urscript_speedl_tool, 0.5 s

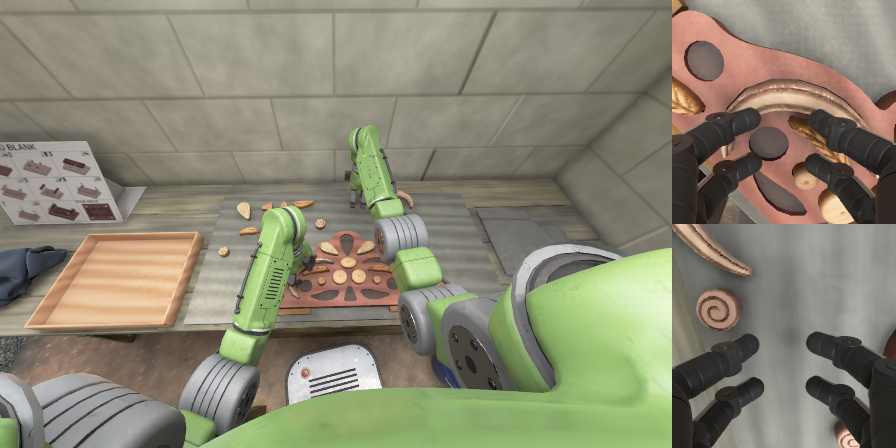R 82 648 549, 0 100 0, -8 0 -100, 33, tips 18 -25 147, 18 24 147, -18 24 146, -18 -24 146. L -110 646 263, 0 100 0, 56 0 83, 33, tips 19 25 146, 18 -25 147, -18 -24 146, -18 24 146. Base. Camera 730, 0 83 56, 100 0 0

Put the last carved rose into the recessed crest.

speedl(in_tool([0.058, -0.103, 0.022, 0.00, 0.00, 0.49]), a=5) # right
rq_move(186) # right
set_thumb([0.000, 0.000, 0.000]) # right
set_index([0.000, 0.000, 0.000]) # right
set_middle([0.000, 0.000, 0.000]) # right
set_ring([0.000, 0.000, 0.000]) # right
speedl(in_tool([0.000, 0.000, 0.000, 0.00, 0.00, 0.00]), a=5) # left
rq_move(188) # left
set_thumb([0.000, 0.000, 0.000]) # left
set_index([0.000, 0.000, 0.000]) # left
set_middle([0.000, 0.000, 0.000]) # left
set_ring([0.000, 0.000, 0.000]) # left
set_base([0.000, 0.000, 0.000])
